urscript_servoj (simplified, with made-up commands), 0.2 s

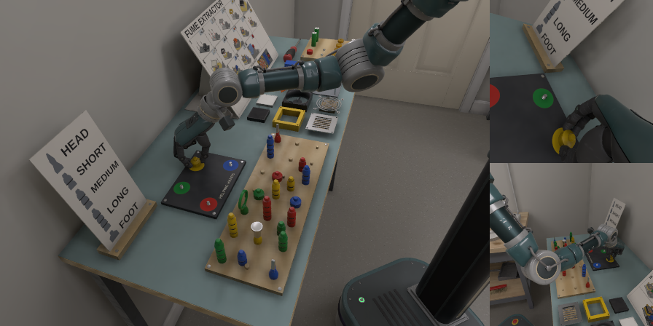R joints 10 28 6 78 28 -55 -3, 554 -402 850, 0 -1 -100, 99 -14 0, 18, tips 14 29 124, 24 62 125, 6 62 125, -10 43 56, -22 42 51. Torso joints 840. Base. Camera 639 293 1487, -22 -69 -69, -93 36 -7
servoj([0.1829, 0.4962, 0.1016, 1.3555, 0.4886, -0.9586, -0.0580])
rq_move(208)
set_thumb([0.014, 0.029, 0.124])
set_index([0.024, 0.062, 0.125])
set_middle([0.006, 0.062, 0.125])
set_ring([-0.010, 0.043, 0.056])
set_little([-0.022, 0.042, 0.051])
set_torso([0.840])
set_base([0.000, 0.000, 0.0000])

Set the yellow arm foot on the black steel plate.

servoj([0.1831, 0.4956, 0.1002, 1.3515, 0.4852, -0.9564, -0.0583])
rq_move(204)
set_thumb([0.014, 0.028, 0.124])
set_index([0.024, 0.063, 0.125])
set_middle([0.006, 0.063, 0.125])
set_ring([-0.010, 0.044, 0.055])
set_little([-0.021, 0.041, 0.051])
set_base([0.000, 0.000, 0.0001])
